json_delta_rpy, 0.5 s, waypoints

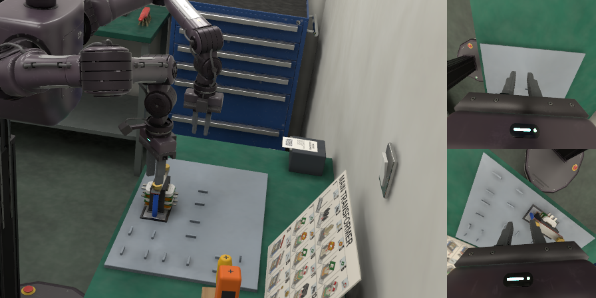R 382 -96 167, 0 0 -100, -63 77 0, 36. L 450 247 147, 0 0 -100, 100 1 0, 24. Base. Camera 618 -1462 975, -5 89 -46, 99 11 12

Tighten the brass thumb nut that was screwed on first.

{"right": {"position": {"x": 0.2, "y": -87.8, "z": 15.2}, "rotation": {"roll": -0.1, "pitch": 0.2, "yaw": 19.6}}, "left": {"position": {"x": 0.1, "y": -1.6, "z": 0.4}, "rotation": {"roll": 0.1, "pitch": 0.0, "yaw": 0.0}}}
